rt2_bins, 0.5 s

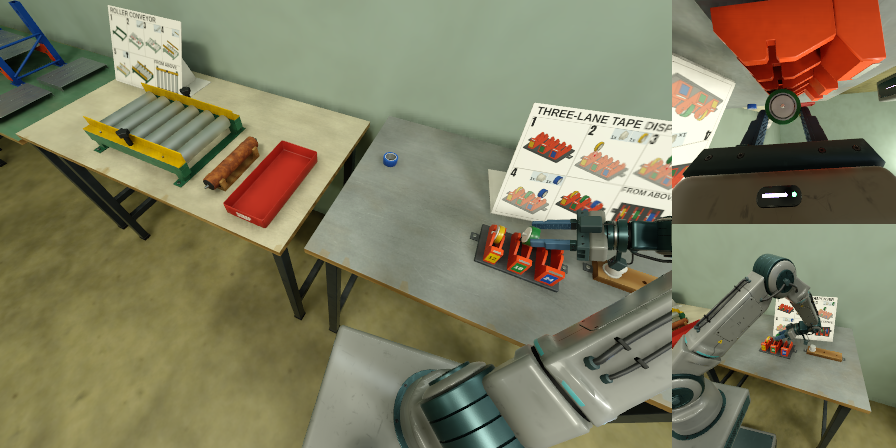R 507 -173 92, 12 85 -51, -99 15 0, 47. Base. Camera -7 172 665, 56 18 -81, 31 -95 0

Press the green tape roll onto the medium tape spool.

0 128 128 106 128 128 128 169 128 128 128
